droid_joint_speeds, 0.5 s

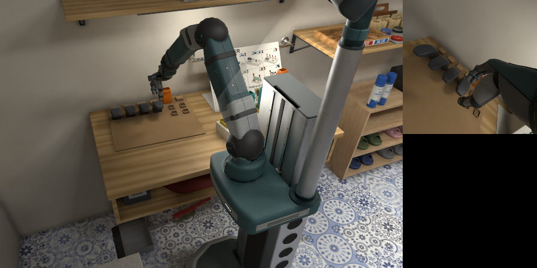R joints 80 31 101 11 6, 186 -599 965, 7 1 -100, 9 -100 0, 48, tips 15 15 124, 24 78 125, 6 78 125. Torso joints 628. Base. Camera 471 667 1751, -29 -73 -62, -93 36 1

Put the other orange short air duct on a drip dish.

[0.11, 0.30, -0.42, 0.12, -0.03, 0.50, 0.000, 0.000, 0.000, 0.000, 0.000, 0.000, 0.000, 0.000, 0.000, 0.000, 0.000, 0.000, 0.000]
